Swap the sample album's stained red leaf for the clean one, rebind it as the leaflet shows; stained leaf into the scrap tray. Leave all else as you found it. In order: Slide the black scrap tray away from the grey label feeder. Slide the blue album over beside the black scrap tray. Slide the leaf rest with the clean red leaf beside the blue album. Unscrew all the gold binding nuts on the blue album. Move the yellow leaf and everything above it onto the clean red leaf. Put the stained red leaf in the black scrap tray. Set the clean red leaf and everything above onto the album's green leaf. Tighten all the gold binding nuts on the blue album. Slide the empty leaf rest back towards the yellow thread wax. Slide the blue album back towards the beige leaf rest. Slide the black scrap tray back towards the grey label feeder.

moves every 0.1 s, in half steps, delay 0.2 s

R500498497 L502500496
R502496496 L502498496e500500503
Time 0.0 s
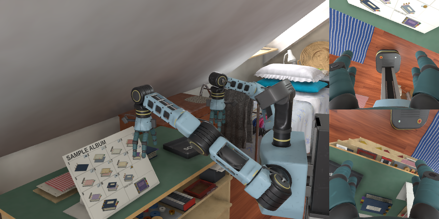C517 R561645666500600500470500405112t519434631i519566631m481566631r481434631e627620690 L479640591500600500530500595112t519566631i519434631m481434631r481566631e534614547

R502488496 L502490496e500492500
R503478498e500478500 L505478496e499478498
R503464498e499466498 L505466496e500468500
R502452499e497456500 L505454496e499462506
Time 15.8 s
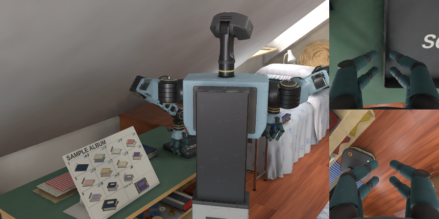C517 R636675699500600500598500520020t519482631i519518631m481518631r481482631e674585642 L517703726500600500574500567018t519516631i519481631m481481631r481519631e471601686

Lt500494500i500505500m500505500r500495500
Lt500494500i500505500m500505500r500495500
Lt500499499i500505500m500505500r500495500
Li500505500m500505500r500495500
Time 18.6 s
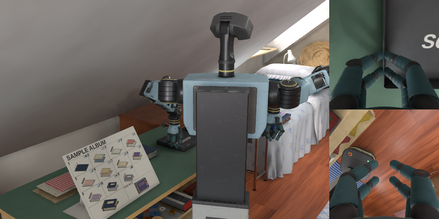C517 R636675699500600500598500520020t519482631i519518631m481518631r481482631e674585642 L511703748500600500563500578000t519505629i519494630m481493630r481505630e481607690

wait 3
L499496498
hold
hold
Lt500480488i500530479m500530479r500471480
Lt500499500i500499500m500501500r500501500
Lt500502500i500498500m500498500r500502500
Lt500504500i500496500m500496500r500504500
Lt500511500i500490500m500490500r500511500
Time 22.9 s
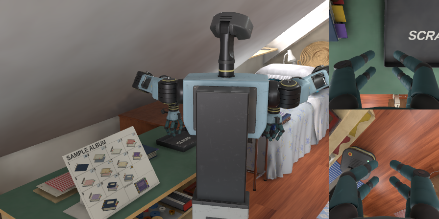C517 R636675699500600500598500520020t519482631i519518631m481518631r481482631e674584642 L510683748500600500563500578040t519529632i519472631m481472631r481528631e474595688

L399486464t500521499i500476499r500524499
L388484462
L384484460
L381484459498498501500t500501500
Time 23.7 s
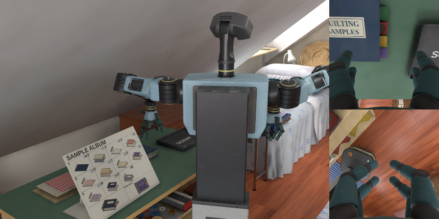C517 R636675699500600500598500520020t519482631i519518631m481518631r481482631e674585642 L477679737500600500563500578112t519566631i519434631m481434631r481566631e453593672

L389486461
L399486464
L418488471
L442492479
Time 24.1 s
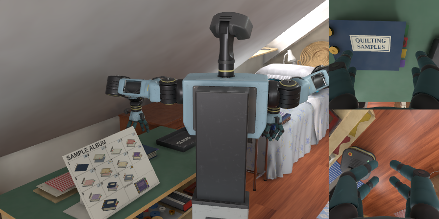C517 R636675699500600500598500520020t519482631i519518631m481518631r481482631e674585642 L457677731500600500562500578112t519566631i519434631m481434631r481566631e445593661

L469494487
hold
hold
L501498497
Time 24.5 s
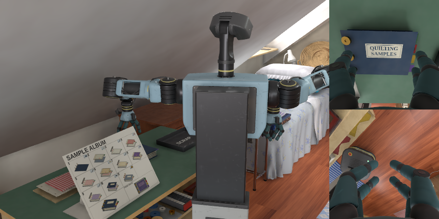C517 R636675699500600500598500520020t519482631i519518631m481518631r481482631e674585642 L448675727500600500562500578112t519566631i519434631m481434631r481566631e442594656

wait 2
B496502500
B485506498
B470512496
B460516495
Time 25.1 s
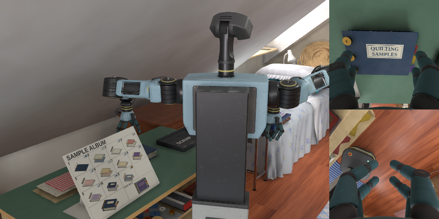C517 R636675699500600500598500520020t519482631i519518631m481518631r481482631e673585641 L447675727500600500562500578112t519566631i519434631m481434631r481566631e441594655

B459517496
B465514496
B478508497
hold
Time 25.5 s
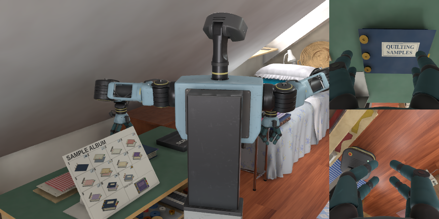C517 R627674683500600501598500519020t519482631i519518631m481518631r481482631e665584626 L439675714500600500563500577112t519566631i519434631m481434631r481566631e432594642

hold
hold
hold
hold
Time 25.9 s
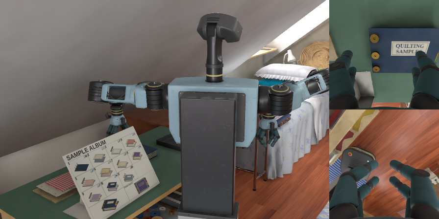C517 R624674678500600500598500519020t519482631i519518631m481518631r481482631e661585621 L436675710500600500564500577112t519566631i519434631m481434631r481566631e430594639

hold
hold
hold
L501504512502500503500
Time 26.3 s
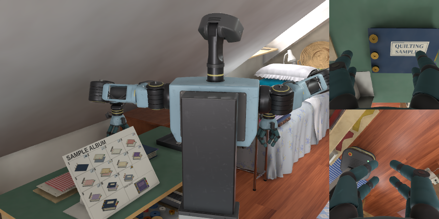C517 R624674679500600500598500518020t519482631i519518631m481518631r481482631e662584621 L436675710500600500564500577112t519566631i519434631m481434631r481566631e430594639

L496510522505500507500
L490520541511500512500
L486530561514500517500
L482538576518500522500
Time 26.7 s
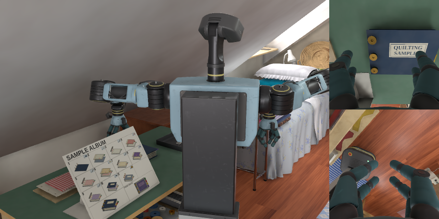C517 R625675679500600500598500518020t519482631i519518631m481518631r481482631e662585621 L436676712498600501564500577112t519566631i519434631m481434631r481566631e431594640

L483542585520500522500
L483542585522500524500
L483542580520500522500
L486544564517500520500
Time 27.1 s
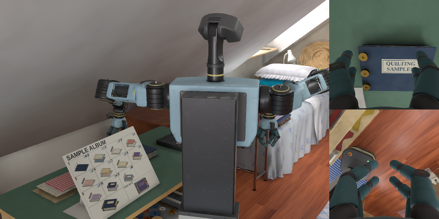C517 R625675679500600500598500518020t519482631i519518631m481518631r481482631e662585621 L434681722490599507564501577112t519566631i519434631m481434631r481566631e436595650

L491546543512500514500
L494546523509500509500
L499544508
L501536502
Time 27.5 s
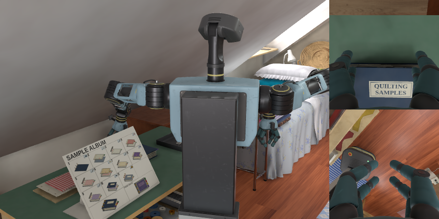C517 R625675679500600500598500518020t519482631i519518631m481518631r481482631e662584621 L430690736478596517563501577112t519566631i519434631m481434631r481566631e445600659

L505526497
L512514489
L521506485
L539500475
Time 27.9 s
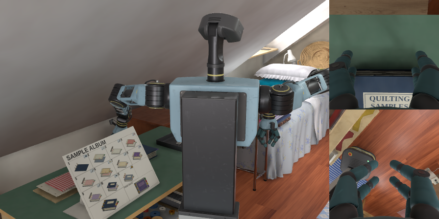C517 R625675679500600500598500518020t519482631i519518631m481518631r481482631e662584621 L430696738476595519563500577112t519566631i519434631m481434631r481566631e449604661

L556498468
L575498460e487476495
L585498458
L591498456e491488494
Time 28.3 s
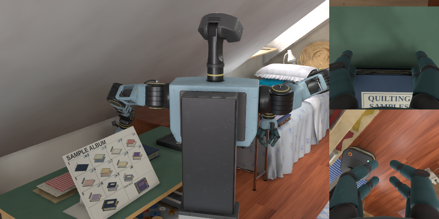C517 R624675679500600500598500518020t519482631i519518631m481518631r481482631e662584621 L435698735476595520564500577112t519566631i519434631m481434631r481566631e446602660

L591498456e491496491
L591498456m500501501
L591498456
L592500458
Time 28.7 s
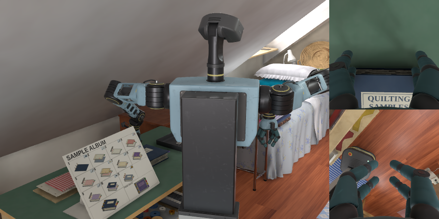C517 R625675679500600500598500518020t519482631i519518631m481518631r481482631e662585621 L447698729476595520564500577112t519566631i519434631m481433631r481566631e444600658

L592500458
L591500456
L591498456m500502501
L590498457
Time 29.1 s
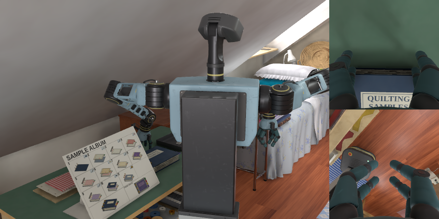C517 R625675679500600500598500518020t519482631i519518631m481518631r481482631e662584621 L462698722476595520564500577112t519566631i519434631m481433631r481566631e444599659

L590500457e531500527
L590500457m500503501e535500529
L591500456e537506528
L590498457e538510527
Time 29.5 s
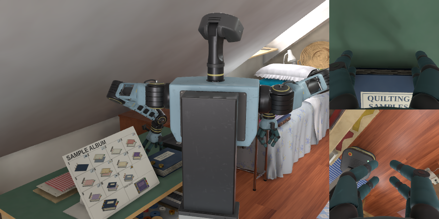C517 R625675679500600500598500518020t519482631i519518631m481518631r481482631e662584621 L479698715476595520564500577112t519566631i519434631m481433631r481566631e448600661

L588500458
L575500465
L558498472
L532494487
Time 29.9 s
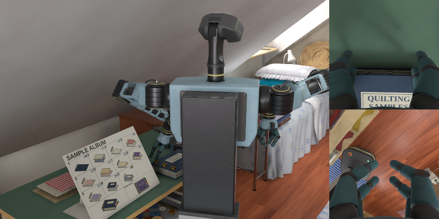C517 R625675679500600500598500518020t519482631i519518631m481518631r481482631e662584621 L492698709476595520564500577112t519566631i519434631m481434631r481566631e453601666

L509490499
L495478506m500502500
L490464507
L492452506m500499499
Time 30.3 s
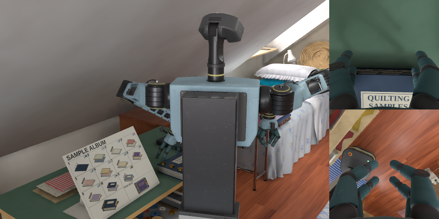C517 R625675679500600500598500518020t519482631i519518631m481518631r481482631e662584621 L501697705476595520564500577112t519566631i519434631m481434631r481566631e457602668

L494444502
L497450500
L499462498m500499500
L500478497
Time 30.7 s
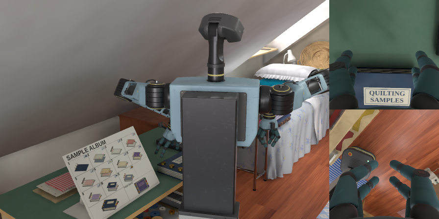C517 R625675679500600500598500518020t519482631i519518631m481518631r481482631e662584621 L500690706476595520563500577112t519566631i519434631m481435631r481566631e454599666

hold
hold
hold
L503496493499490498500
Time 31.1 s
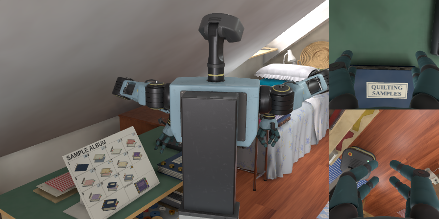C517 R625675679500600500598500518020t519482631i519518631m481518631r481482631e662584621 L500686706476595520563500577112t519566631i519434631m481434631r481566631e452597665

L506492484498476497500
L512488468497454492500
L517484454495432489500e501496502
L520480442494416485500
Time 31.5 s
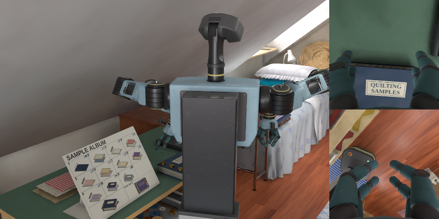C517 R625675679500600500598500518020t519482631i519518631m481518631r481482631e662584621 L500685705476596517557500582112t519566631i519434631m481434631r481566631e452597665

L521478436495406482500
L522476434498402480500
L522476431500400478500
L521476429502398479500
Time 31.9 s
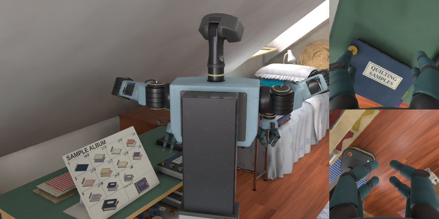C517 R625675679500600500598500518020t519482631i519518631m481518631r481482631e662585621 L504682695480598504513499599112t519566631i519434631m481434631r481566631e451597665

L523476428503398481500
L521478432506402481500e467494470
L521480436507410483500e469498470
L518484449506430488500e478498479
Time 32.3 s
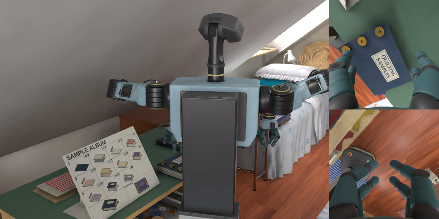C517 R625675679500600500598500518020t519482631i519518631m481518631r481482631e662585621 L508678684492600498456498590112t519566631i519434631m481434631r481566631e446597660

L513488462504450492500e488502486
L507494478501472494500
L502498489500486497500
L501498494
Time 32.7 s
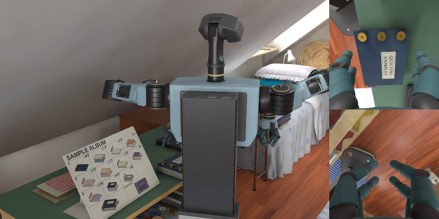C517 R625675679500600500598500518020t519482631i519518631m481518631r481482631e662585621 L511675676499600500424499566112t519566631i519434631m481434631r481566631e442597656

hold
hold
hold
L493508490
L482516478502502499500
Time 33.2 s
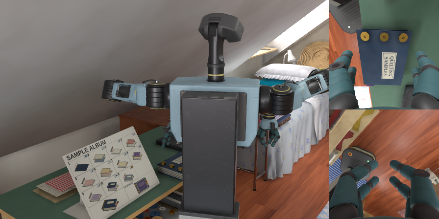C517 R625675679500600500598500518020t519482631i519518631m481518631r481482631e662584621 L511675675500600500422500563112t519566631i519434631m481434631r481566631e441597655

L468532461
L455542446503502498500
L447552435503502498500
L445554431503502498500
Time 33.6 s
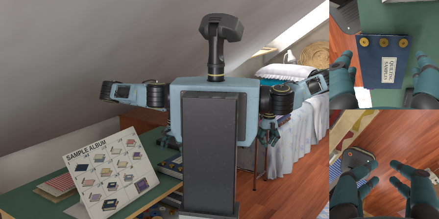C517 R625675679500600500598500518020t519482631i519518631m481518631r481482631e662584621 L508679672500600501423500563112t519566631i519434631m481434631r481566631e439598653

L450556439
L461554451502502499500
L474554469
L486552483
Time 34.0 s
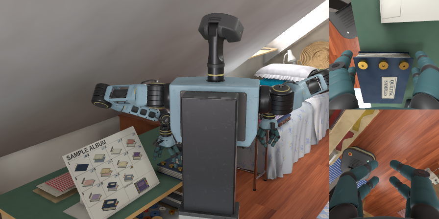C517 R625675679500600500598500518020t519482631i519518631m481518631r481482631e662584621 L499688661502600502423500564112t519566631i519434631m481434631r481566631e432599643

L495544493
L502534499
L507522503
L512510511
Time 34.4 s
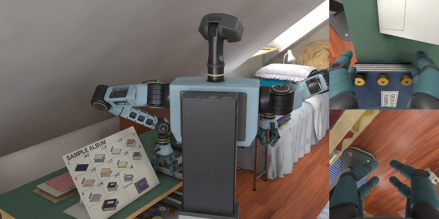C517 R625675679500600500598500518020t519482631i519518631m481518631r481482631e661585621 L497696659502600503423500564112t519566631i519434631m481434631r481566631e432601642

L524502527e521504534
L537500543e532504549
L550500561
L559500571502498499500
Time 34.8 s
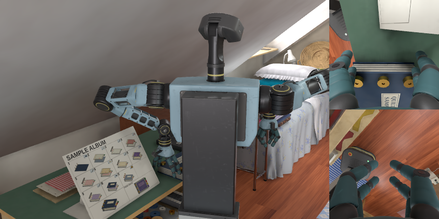C517 R625675679500600500598500518020t519482631i519518631m481518631r481482631e662584621 L498699660502600502423500564112t519566631i519434631m481434631r481566631e434603645

L564498577
L567498578
L565498576
L565498576
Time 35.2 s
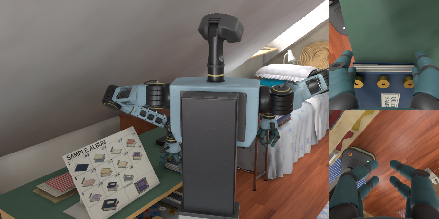C517 R625675679500600500598500519020t519482631i519518631m481518631r481482631e661585621 L508699673502600503423500564112t519566631i519434631m481434631r481566631e442604655

L564498577e569506550
L564498577
L564498577
L565498579502498499500
